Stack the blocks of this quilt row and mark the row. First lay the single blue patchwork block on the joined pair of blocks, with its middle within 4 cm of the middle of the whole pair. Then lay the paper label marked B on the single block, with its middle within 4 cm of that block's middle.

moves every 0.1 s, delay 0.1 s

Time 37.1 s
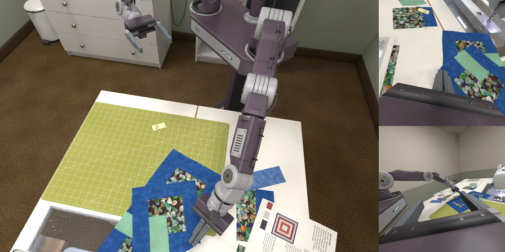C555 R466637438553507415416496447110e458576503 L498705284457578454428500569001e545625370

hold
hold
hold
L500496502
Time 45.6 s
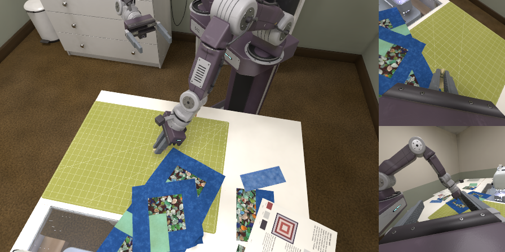C555 R466637438553507415415496447110e458576503 L466693354452586484468500595012e524582392

L507498447499494502500
L507498447498493501500
L507498448498493502500
L507499448498493502500
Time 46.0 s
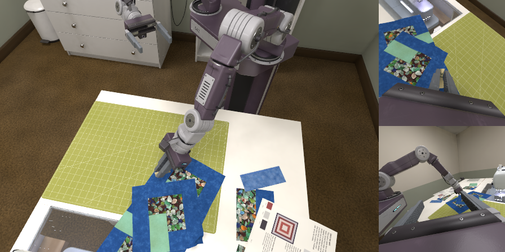C555 R466637438553507415415496447110e458576503 L469693331451585478459500591012e529590383

L507502449499493502500
L506507451499493502500
L505516462498495502500
L503524474498496502500
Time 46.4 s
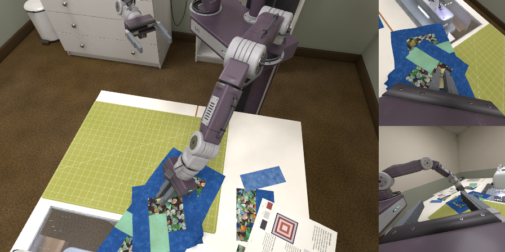C555 R466637438553507415415496447110e458576503 L472697311452584474451500587012e532606376

L501523484
L501518491
L500510497499499501500
hold
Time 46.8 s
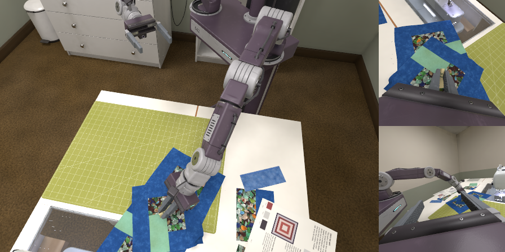C555 R466637438553507415415496447110e458576503 L473705305452583472449500586012e533619375

hold
L500499501
hold
hold
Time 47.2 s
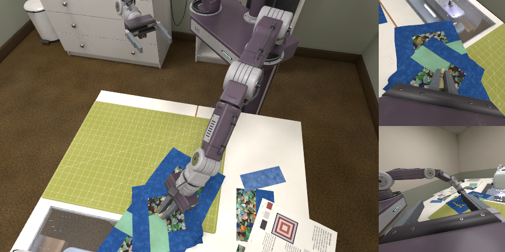C555 R466637438553507415416496447110e458576503 L473705305451582471449500586012e533619375

hold
hold
L500499502
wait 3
L501498501500500500526
hold
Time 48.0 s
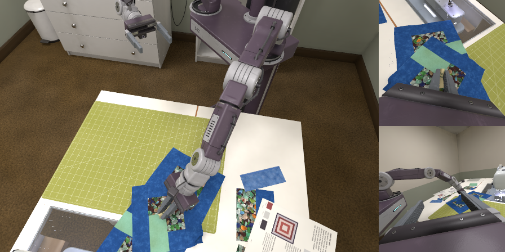C555 R466637438553507415416496447110e458576503 L473705306451582471449500586012e533619375

hold
hold
L500499502
hold
L502491503
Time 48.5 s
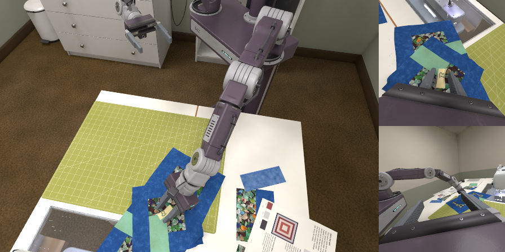C555 R466637438553507415416496447110e458576503 L473705306451583471449500586038e533619375

L505478506
L508466512
L512460518
L516460524
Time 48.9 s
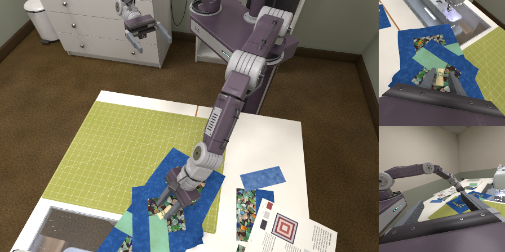C555 R466637438553507416416496447110e458576503 L475695309451582471449500586038e534600376

L519463528
L518469527
L515475524
L511484517
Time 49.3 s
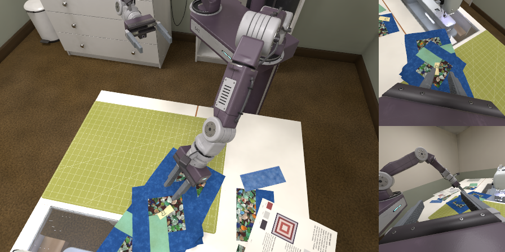C555 R466637438553507416416496447110e458576503 L482680319451582470448500586038e538581383

L505493509
hold
hold
hold
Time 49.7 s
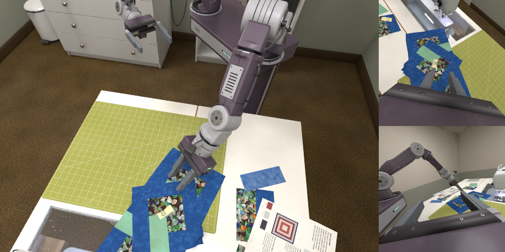C555 R466637438553507415416496447110e458576503 L484678322451582471449500586038e539579384

hold
hold
L501499501
L501499501
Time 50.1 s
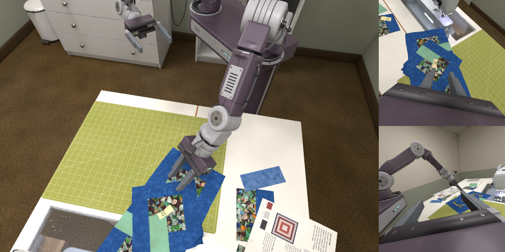C555 R466637438553507415416496447110e458576503 L484678322451582471449500586038e539579384

hold
hold
hold
hold
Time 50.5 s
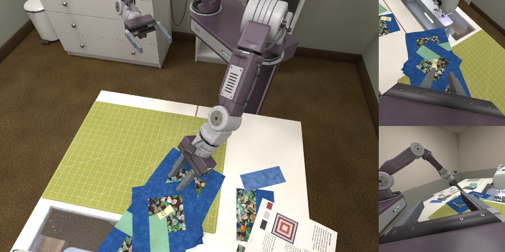C555 R466637438553507415416496447110e458576503 L484678322451583471449500586038e539579384

done
